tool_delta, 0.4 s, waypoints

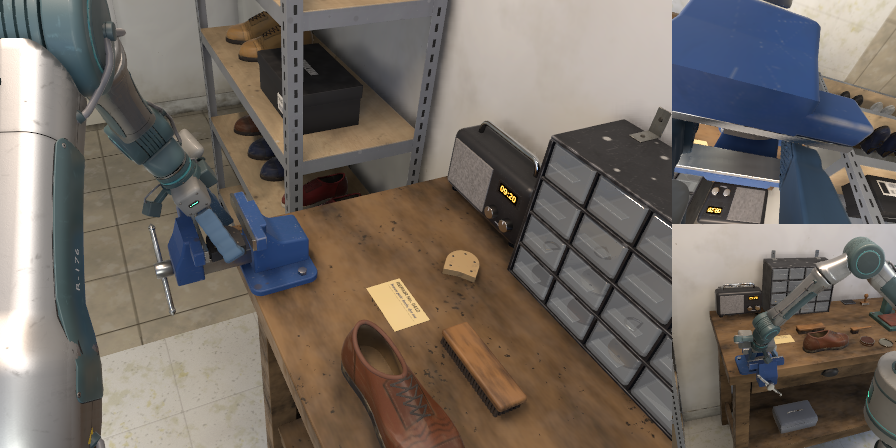R -180 646 781, 39 89 24, -40 -7 92, 89. Camera 731, 3 63 77, 100 -4 0

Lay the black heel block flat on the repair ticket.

R500495499500500500466
